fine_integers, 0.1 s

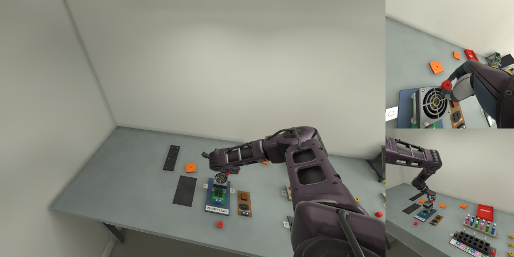R 458 -356 109, 0 1 -100, 23 -97 -1, 11, tips 13 24 104, 13 56 105, 6 37 55, -8 35 49, -18 35 44. Base. Camera 129 -37 758, 69 -30 -66, -41 -91 0
45815,-35565,10885,-31097,-3615,-54,1051,1281,2372,10435,1307,5616,10496,570,3748,5493,-817,3522,4872,-1824,3469,4448,0,0,0

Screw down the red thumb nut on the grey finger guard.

45701,-35453,10797,-31071,4432,-7,0,1281,2772,10335,1307,5316,10396,570,3753,5490,-820,3529,4848,-1804,3473,4450,-14,-5,0
